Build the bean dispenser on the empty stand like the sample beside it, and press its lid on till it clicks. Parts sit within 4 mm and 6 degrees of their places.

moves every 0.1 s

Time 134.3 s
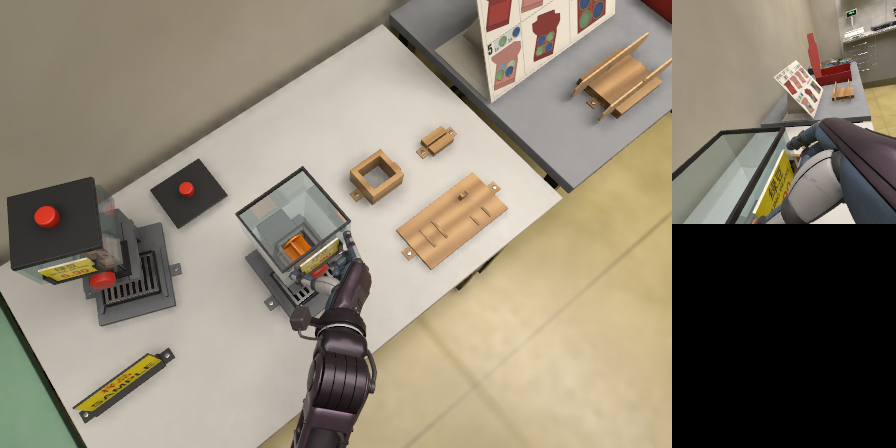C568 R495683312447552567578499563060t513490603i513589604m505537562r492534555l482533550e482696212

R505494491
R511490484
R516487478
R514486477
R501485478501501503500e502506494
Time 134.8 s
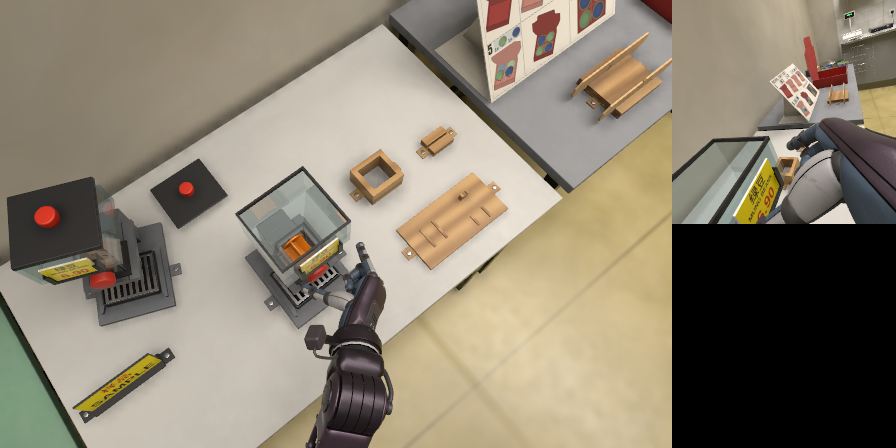C568 R500679305447552567578499563060t513490603i513589604m505537562r492534555l482533550e484697210

R485484481503503506500
R474481488503504508500
R469478495503504508500
R464474504503505508500
R460473510503507508500
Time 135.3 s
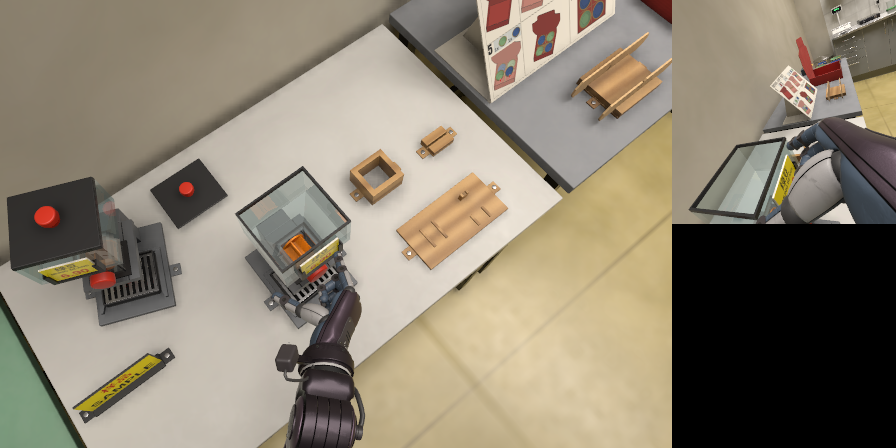C568 R489669300446543572582506558060t513490603i513589604m505537562r492534555l482533550e476698210

R457474513503508507500
R456481512502508505500
R460489507501507504500e476493505
R465496502500505503500
R470503497
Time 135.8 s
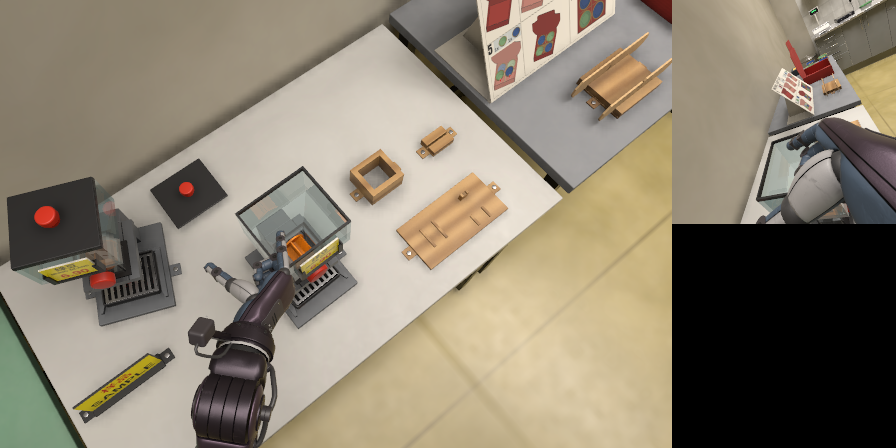C568 R470661306452536580587512547060t513490603i513589604m505537562r492534555l482533550e463694214

R473508494
R482507494
R492503496
hold
hold
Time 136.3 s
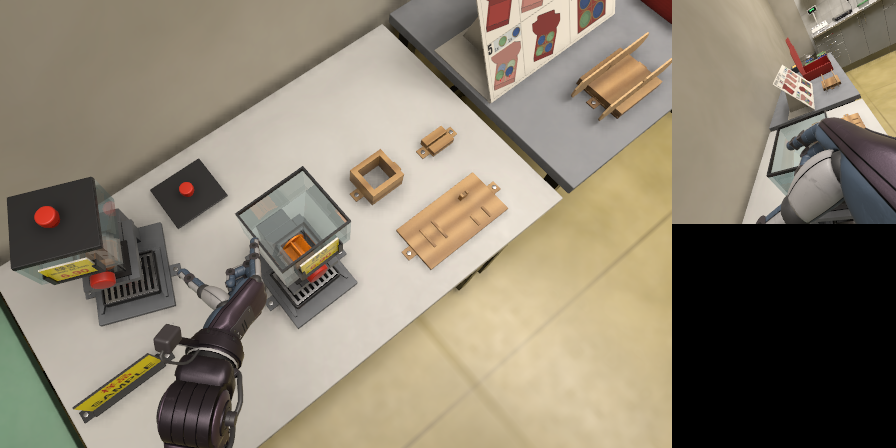C568 R462663304452536580587513547060t513490603i513589604m505537562r492534555l482533550e459696212

hold
hold
Rm500500501
Ri502501500m500501510
Ri504501500m499509527
Ri506500500m499533539
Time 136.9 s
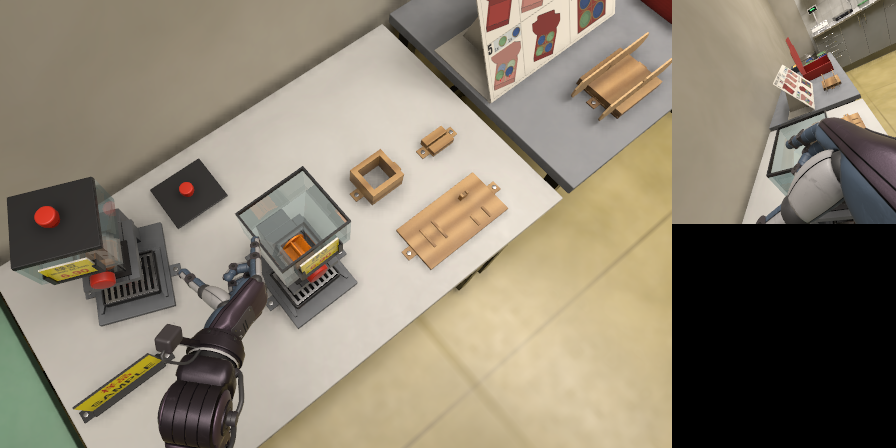C568 R463663304452536580587513547062t513490603i516589604m504540581r492534555l482533550e459696212

Ri505500500m500550532
Rm501540515
Rm501525502
hold
hold
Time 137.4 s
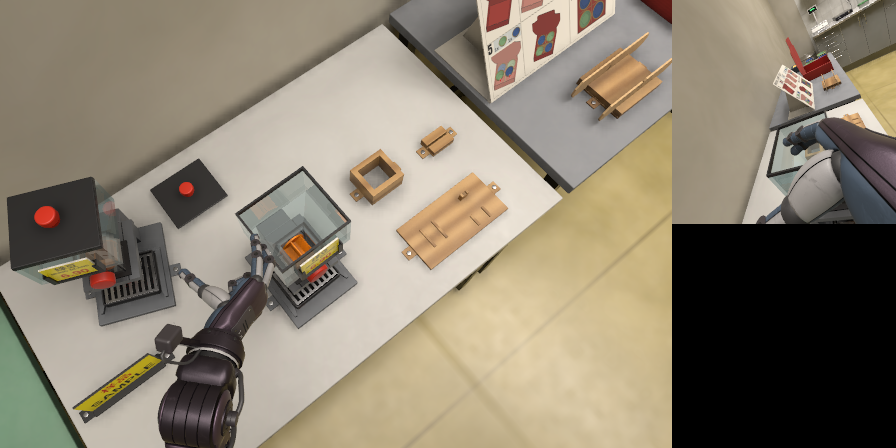C568 R463663304452536580587513547081t513490603i520589604m505589605r492534555l482533550e459696212

Rm500502500
B500497502
B500490506
B500480512
B499471517
B499464522
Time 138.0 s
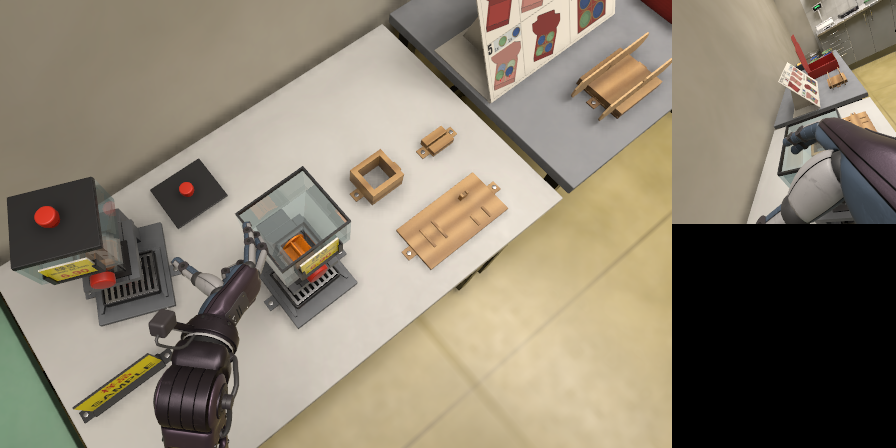C568 R459663310450536578586512550081t513490603i520589604m505590605r492534555l482533550e458695218

B500457526
B500451530
B500446533
B500442536
B500439537
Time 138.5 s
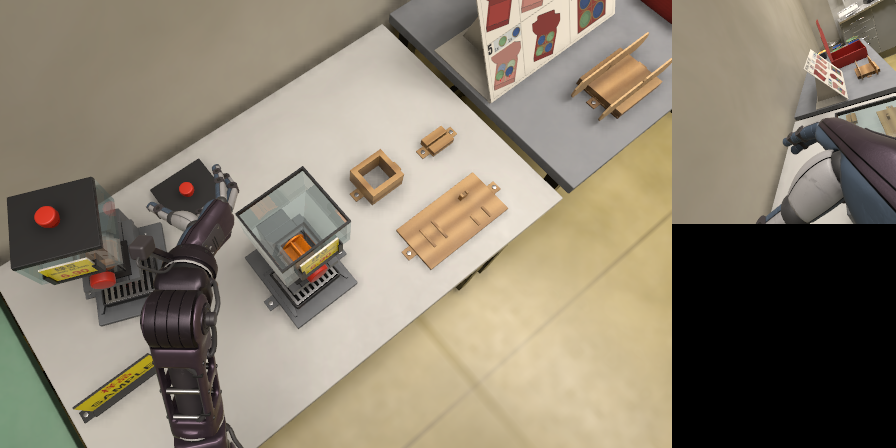C568 R447663331441536572580512559081t513490603i520589604m505590605r492534555l482533550e456695240

B500439537
R499499498501500500500 B500440537
B501442536
B500446533
B500450531
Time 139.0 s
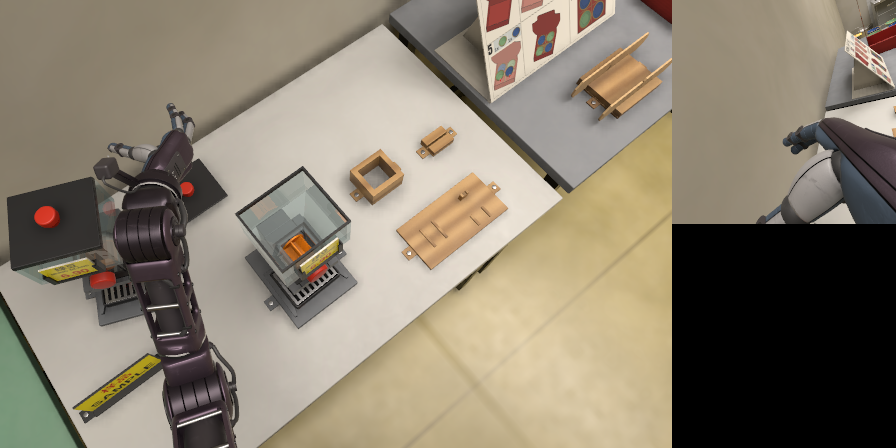C568 R429663355432536565572512568081t513490603i520589604m505590605r492534555l482533550e450696265

B500456527
B500462523
B499470518
R500499498 B499479513
B500489507
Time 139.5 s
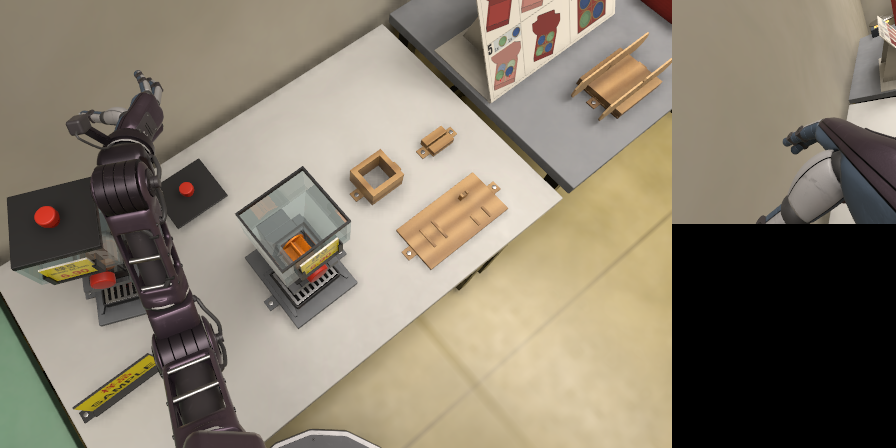C568 R417664368428536559566512574081t513490603i520589604m505590605r492534555l482533550e445696279

hold
hold
hold
hold
hold
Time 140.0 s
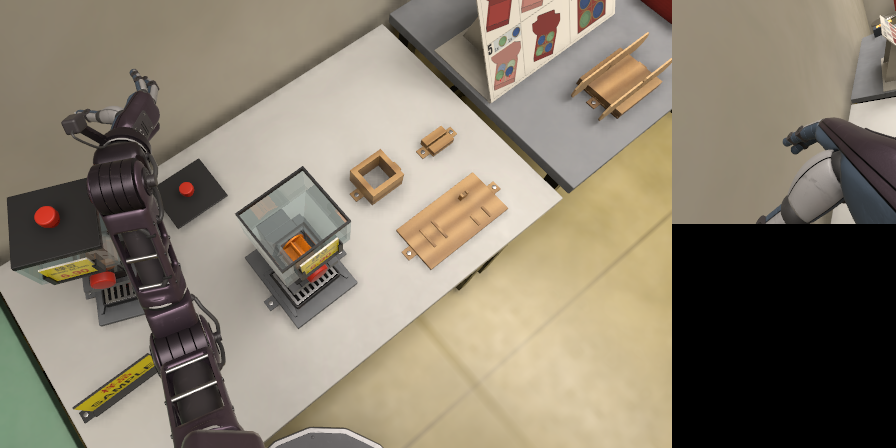C568 R417663368427536559566512574081t513490603i520589604m505590605r492534555l482533550e444696280

hold
hold
hold
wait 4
R502509498500500499500t500507501i500495501m500495500
R503521498499501497500t500516501i500484501m500487500
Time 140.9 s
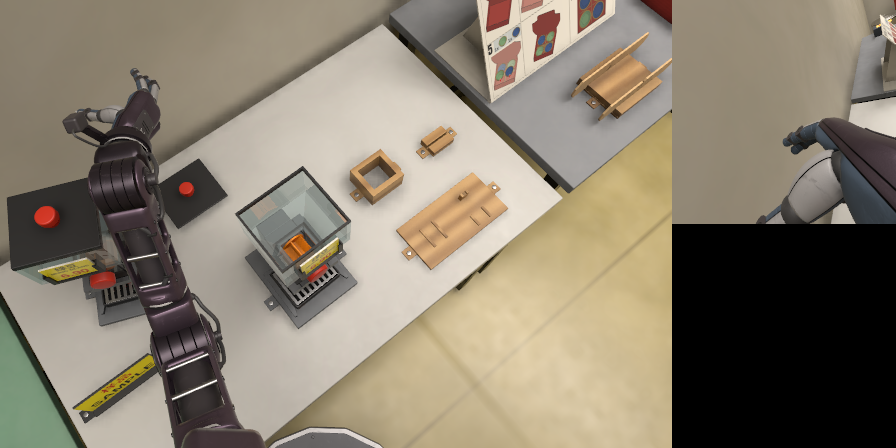C568 R417664368428536559566512574081t513491604i520588604m505589605r492534555l482533550e445696280

R505536497498501495500t499515501
R506545497498502494500t499512500i500488500m500488500
R508552497498501493500t500506500i500497500m500496500e517521481
R509556497498501493500t501523497i499488500m500487499r500500499l501500498e519520482
R509557497497500493500t500506500i500497500m500498500r500499500l501500500
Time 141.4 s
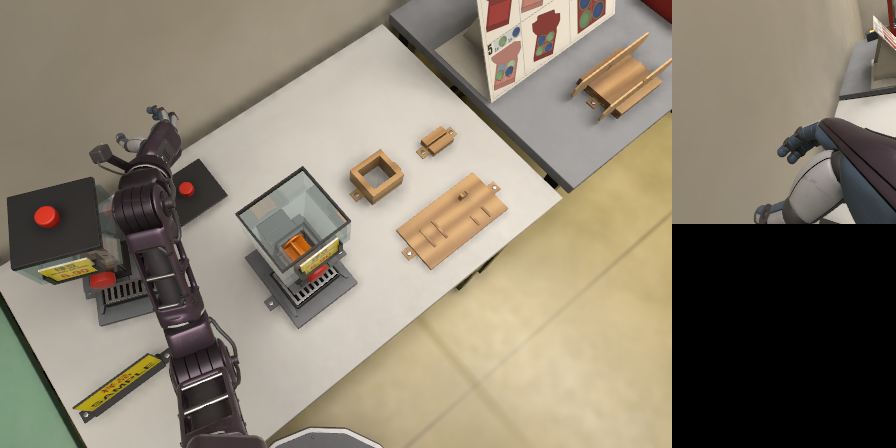C568 R420686367433545559568508573047t513512604i520570605m505572605r492534555l482533550e451705271

R509558497497499493500t500496500i500501500m500498500
R509558497498498493500i500505500r500500501l500500501
R509558497498497493500
R509557497497497493500e520510490
R510557497497496493500
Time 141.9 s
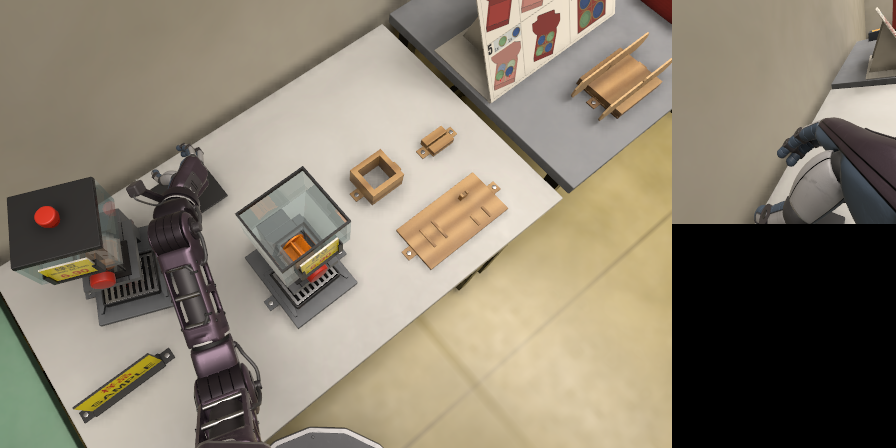C568 R424715366436555554567503575050t513508604i520571605m505570605r492534555l482533550e459712264

R510556497497495493500
R509555497497495493500
R507548497497496494500
R506539497498496496500
R504523498
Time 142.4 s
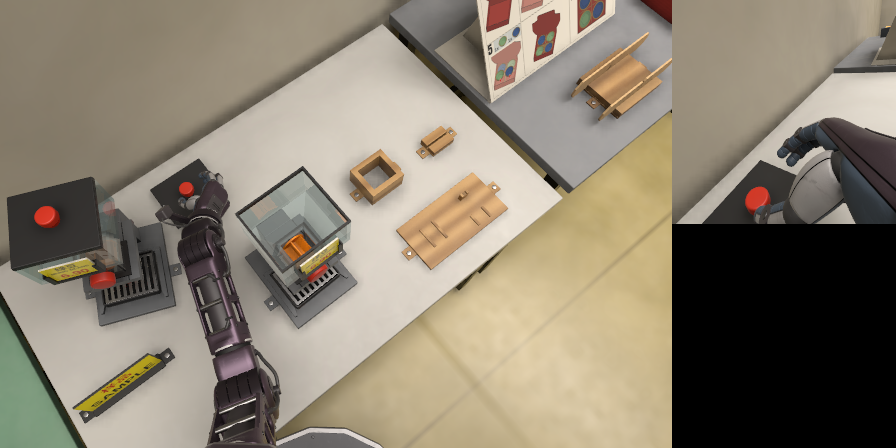C568 R429740365439563547561500579050t513508604i520571605m505570605r492534555l482533550e465714262

R502509499499499499500
hold
hold
hold
R493505504
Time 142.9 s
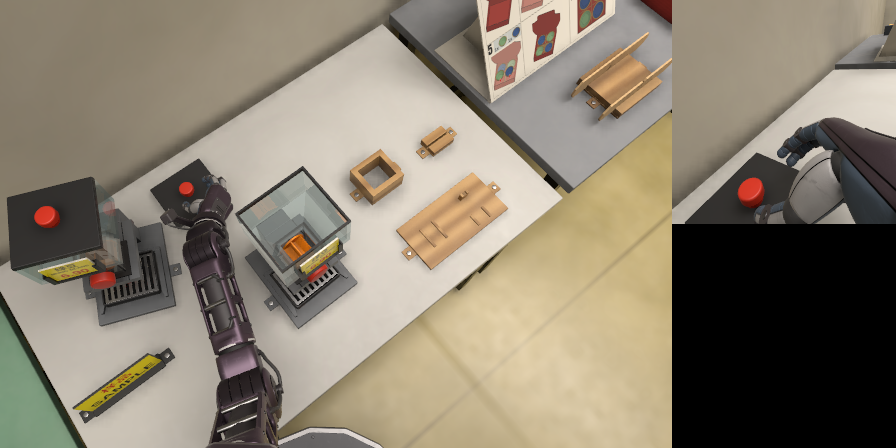C568 R429743365439564546560500580050t513508604i520571605m505570605r492534555l482533550e466714262

R487512509501500500500
R483517512
R483517511
R486513509
R490510506
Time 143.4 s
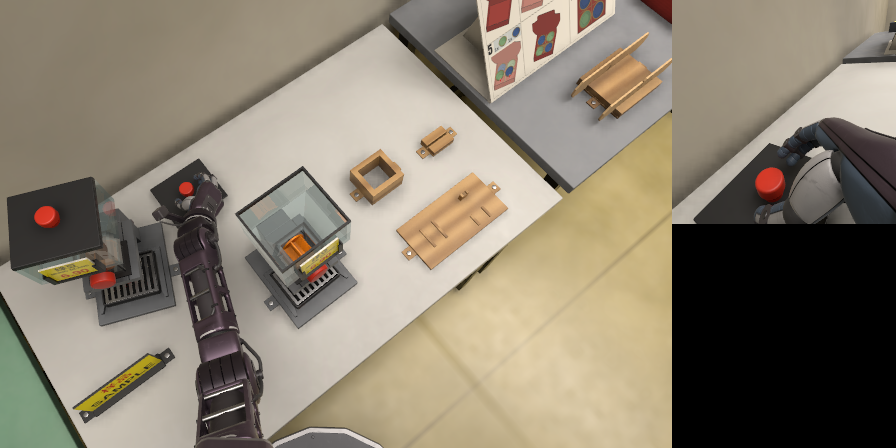C568 R422750370439564546560500580050t513508604i520571605m505570605r492534555l482533550e458709269

R495505504
hold
R500499499
hold
hold
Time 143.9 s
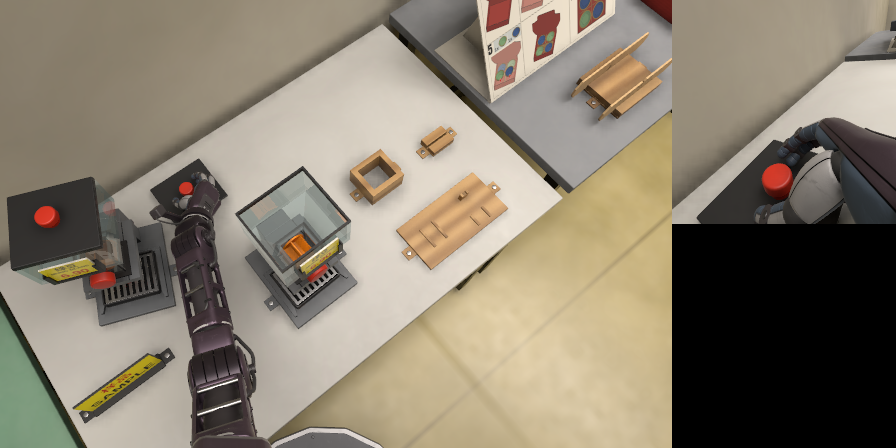C568 R421751371439564546560500580050t513508604i520571605m505570605r492534555l482533550e455708270

hold
Rt500507500i500494500m500494500
Rt500513500i500488500m500488500
Rt500513500i500488500m500488500
Rt500511500i500488500m500488500
Rt500505500i500497500m500498500
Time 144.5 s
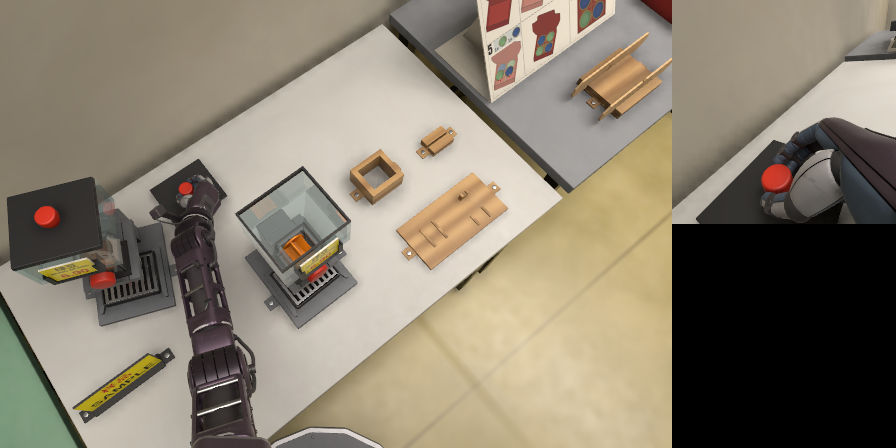C568 R421751371439564546560500580025t513520605i520557606m505558606r492534555l482533550e455708270

Rt500502499m500500499r500500499l500500499
Rt501507498i500499499m500499498r500500497l500500498
Rm500497499l501500498
Rt500510498i500494499m500493499l501500498
Rt500509498r500500498l501501498
Ri499494499r500500498
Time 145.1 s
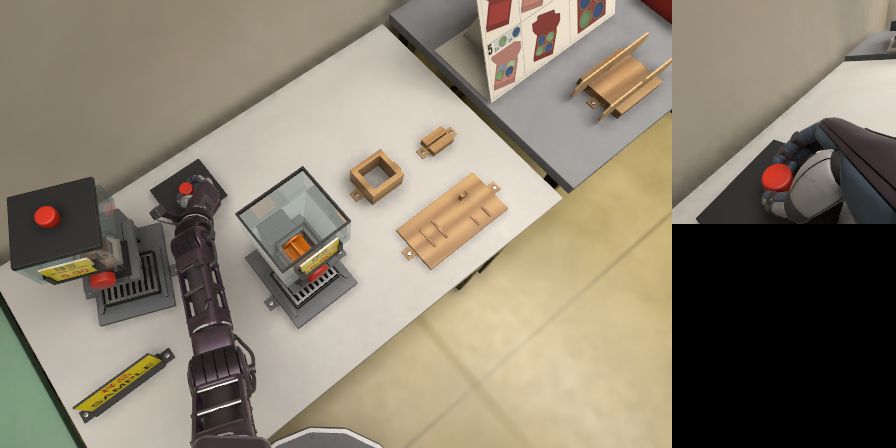C568 R421751371439564546560500580024t513521604i520557605m505558605r492534552l483533547e455708270

Rm500494498r500500498l500500498
Rr500500498l500500498
Rr500500498
R500492500
R500481500r500501498l500501498
R502467499e512504497
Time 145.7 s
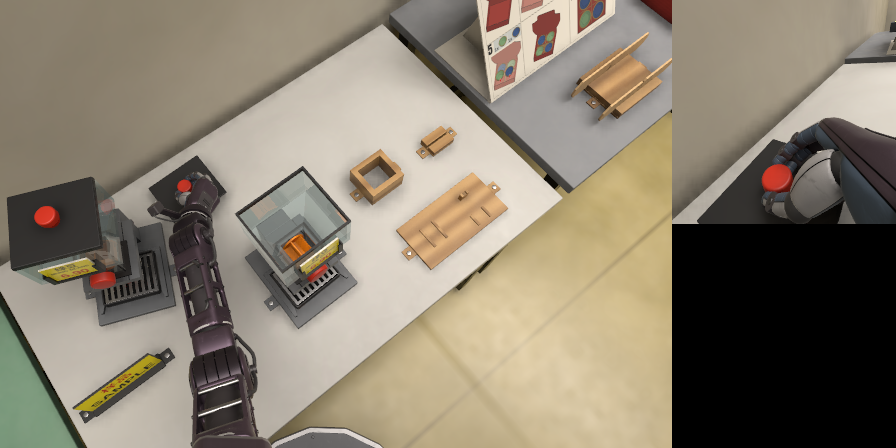C568 R421747372439564546560500580024t512521604i520557605m505558605r492534549l482534544e456708270

R504455498501499501500
R505447498502497502500
R504442499503496503500t502510498r499501499l500501499
R502441499503496503500
R500440500503496504500
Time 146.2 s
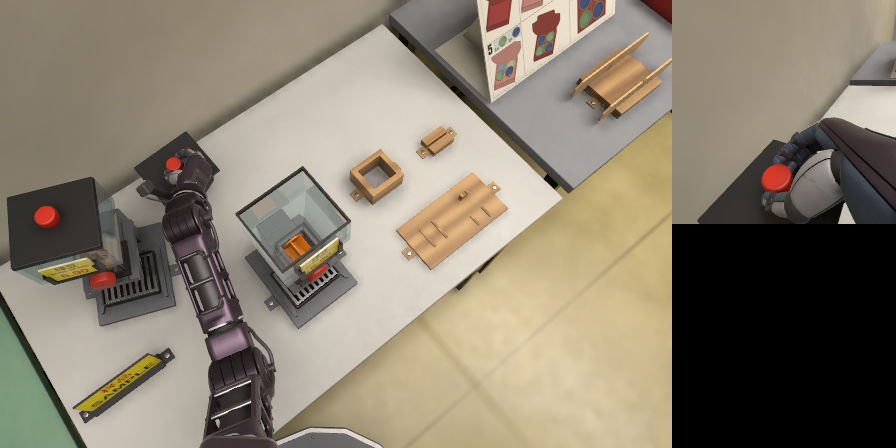C568 R422721371434560546557499582024t513521604i520557605m505557605r491535547l482535543e463710270

R497440500502496503500e507492515
R495440500502496503500e504489519
R493441500502497502500e499487520
R491441500502496502500e495484521
R489440500502496502500e492480523
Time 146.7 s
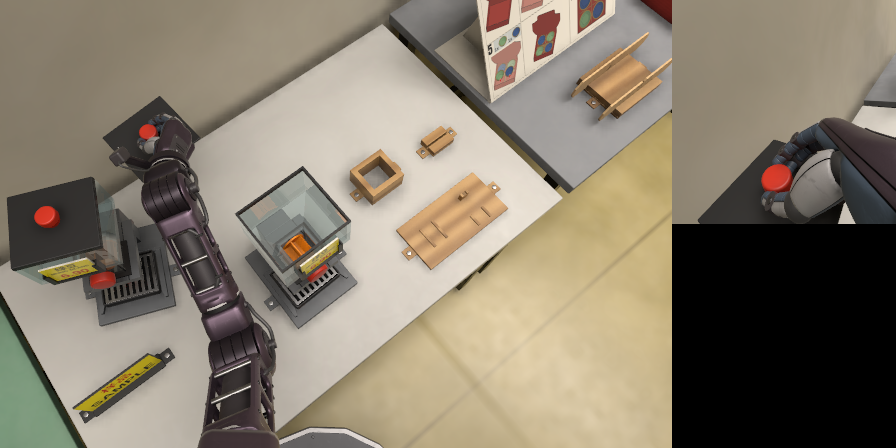C568 R419693372429556543551499586024t513521604i520557605m505557605r491536547l482535542e464704278

R488441500502496502500e491477524
R488441500502497502500e490475525
R488441500502496501500e490472526
R490446500e491472524
R493454500501497501500e493474520
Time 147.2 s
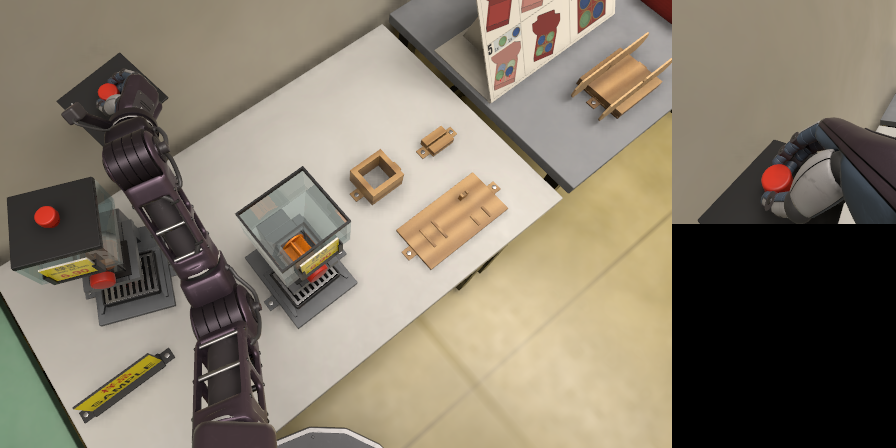C568 R414666372426554541547497588024t513521604i520557605m505557605r491536547l482535542e459692290

R496468500501498501500e496481514
R498483499
hold
R500499499
R500499499
hold
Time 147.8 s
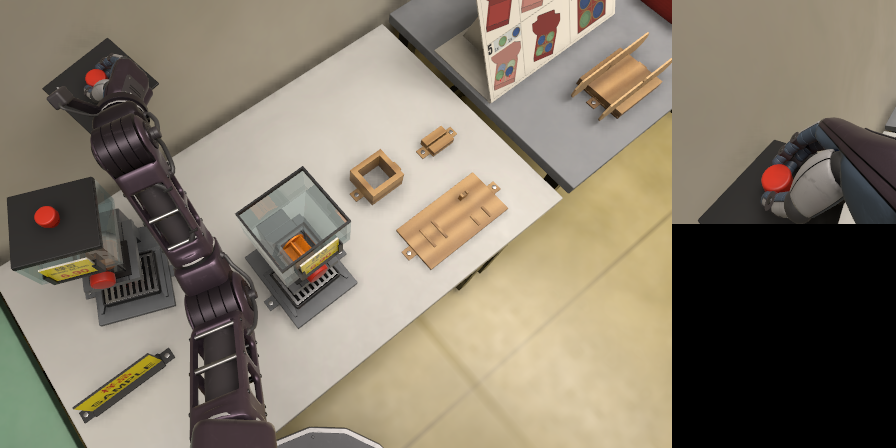C568 R413660373425553540545497589024t513521604i520557605m505557605r491536547l482535542e458687293

B501505494
B504514484
B507526471
B511536460
B514545449
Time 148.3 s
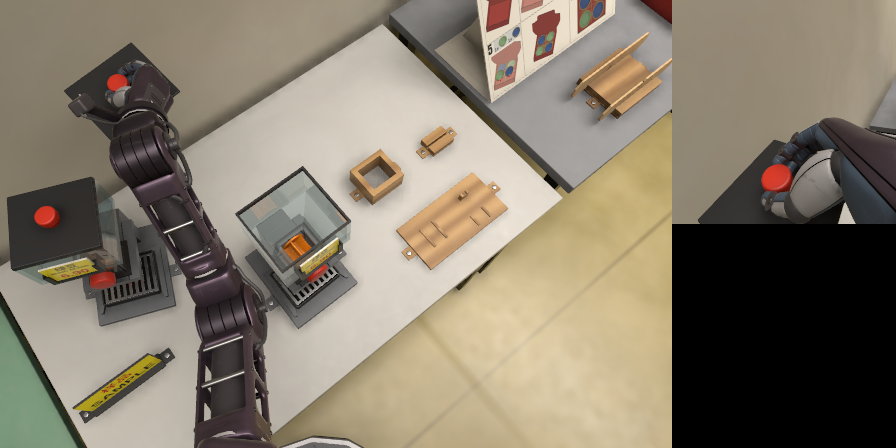C568 R423660369428553545552497586024t513521604i520557605m505557605r491536547l482535542e463688286

B517552440
B519558433
B521563426
B522566423
B523567422
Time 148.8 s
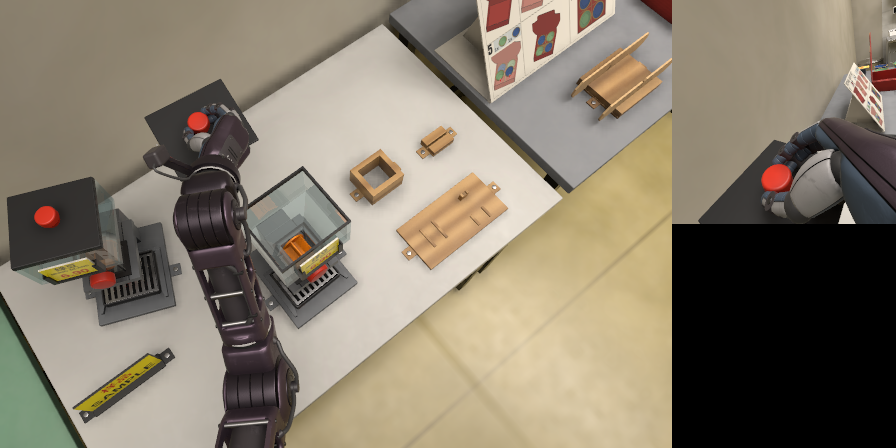C568 R455659351441553561571497571024t513521604i520557605m505557605r491536547l482535542e474687261

B523568421
B522567422
B520562427
B519558433
B517551440
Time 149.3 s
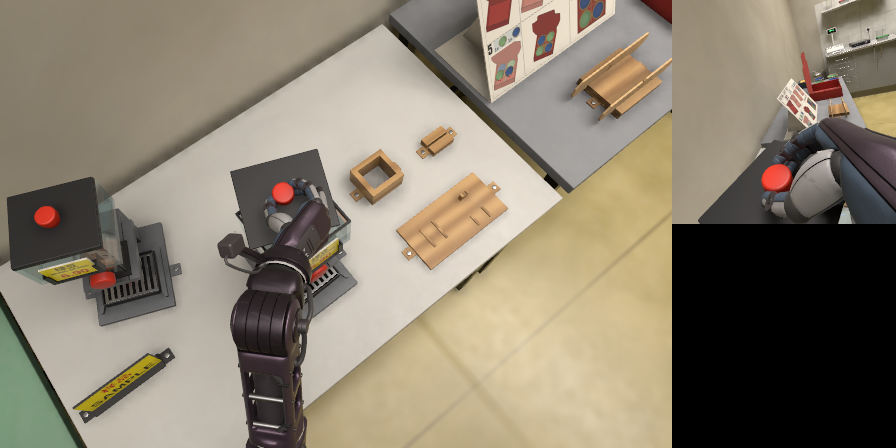C568 R485659323459553574587497549024t513521604i520557605m505557605r491536547l482535542e479687232

B514543450
B510534461
B507525472
B504514484
hold
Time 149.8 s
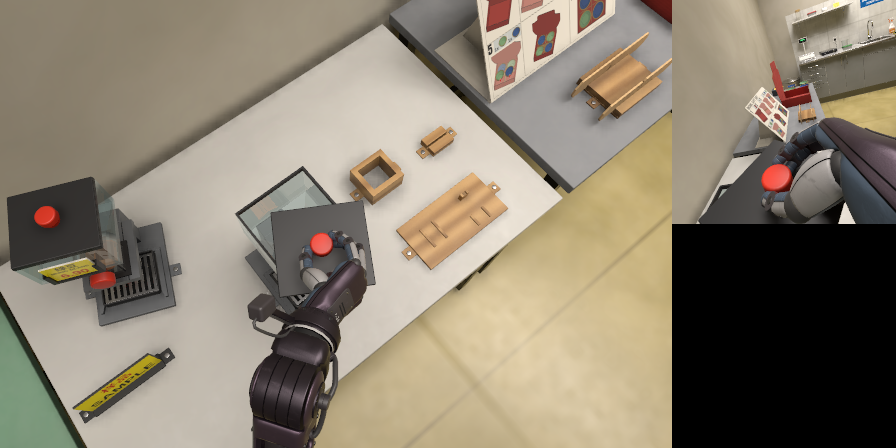C568 R496659307469553579593497538024t513521604i520557605m505557605r491536547l482535542e479687217

hold
hold
hold
hold
hold
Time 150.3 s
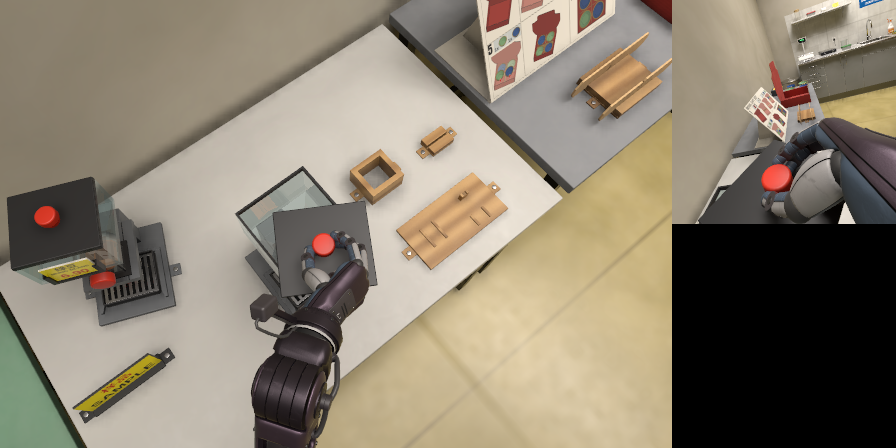C568 R496660307469553579593497538024t513521604i520557605m505557605r491536547l482535542e479687217

hold
hold
R496503505501496499500
R492506512503490497500
R490509520502485496500
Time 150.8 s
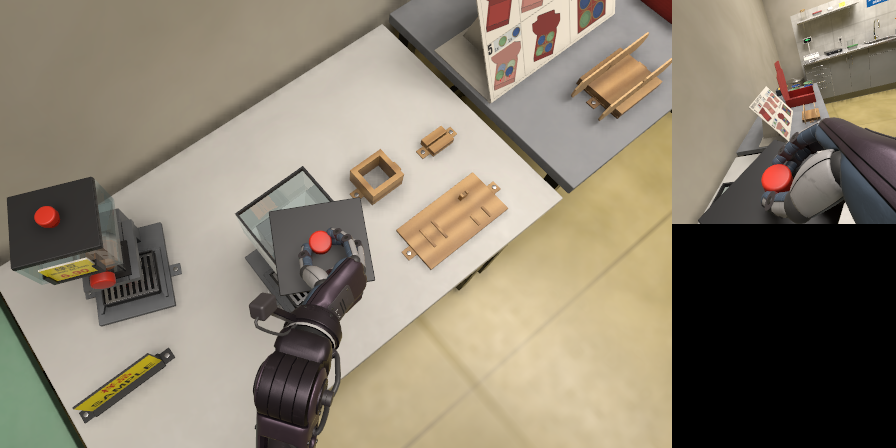C568 R495661309466552578590495543024t513521604i520557605m505557605r491536547l482535542e479688217

R491508524500483497500t500510498r500501500
R491507524497482498500
R490505522495481498500
R488504518494481498500
R487503516492482498500
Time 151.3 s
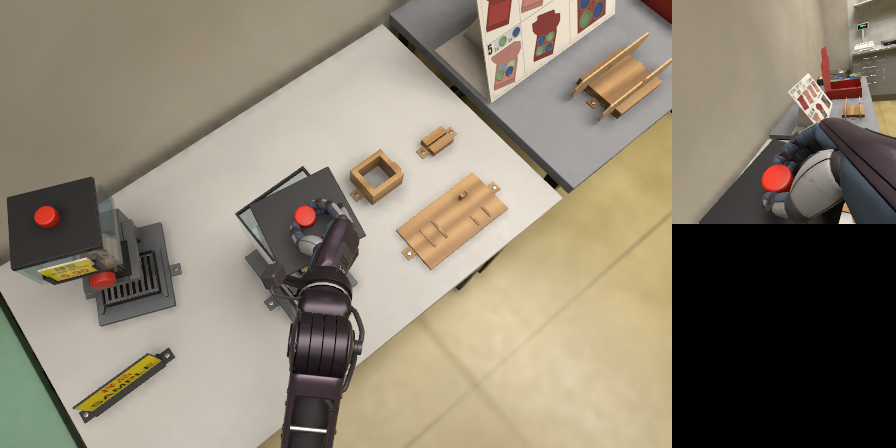C568 R489665320447558562573495568024t512521604i520556605m505557605r491536547l482535542e483678221

R486502514492484498500
R486502512493487498500
R490501507495492499500
hold
hold
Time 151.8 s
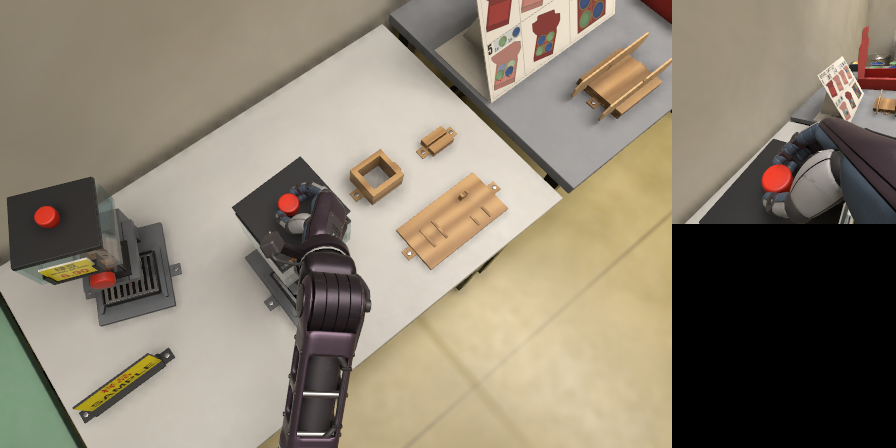C568 R484666325438564545560501580024t512521604i520556605m505557605r491536547l482535542e485667225

R500499498
Rt502510498
R500501498500500501500
R501505498499500504500
R501508498499500505500
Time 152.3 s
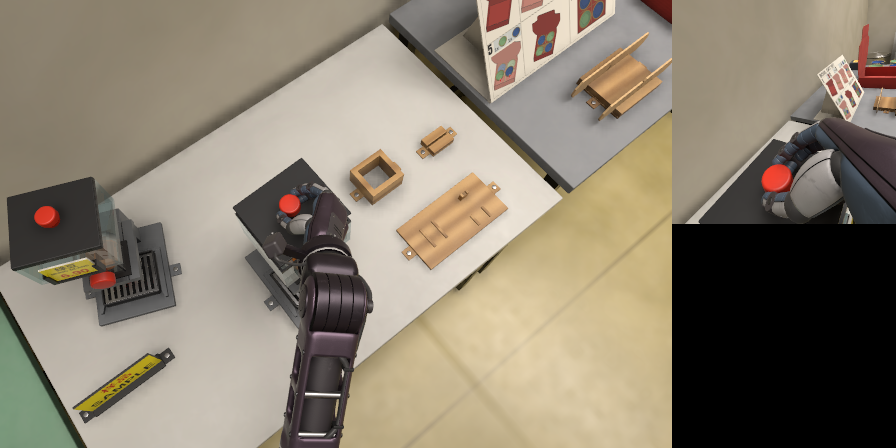C568 R484667325438564545560502580024t512521604i520556605m505557605r491536547l482535542e485668225

R501509498
R500508498
R499506498
R499504499
hold
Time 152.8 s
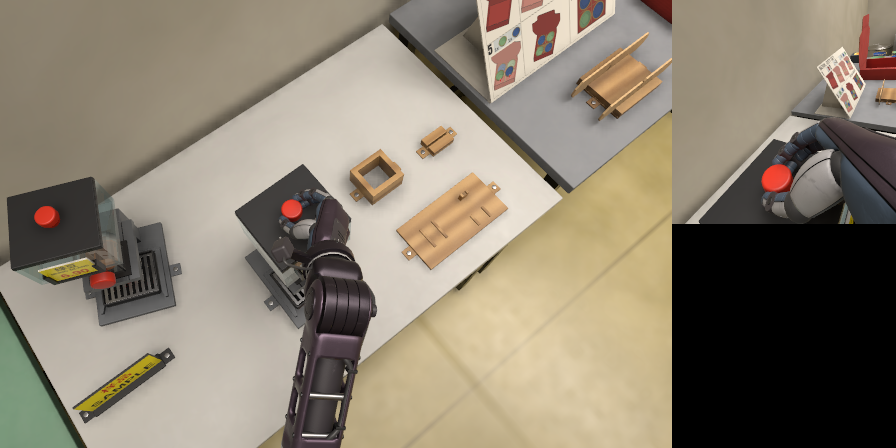C568 R485671325435562545560505580024t512521604i520556605m505557605r491536547l482535542e484669225

hold
R499499498
hold
R499500498
R499504498
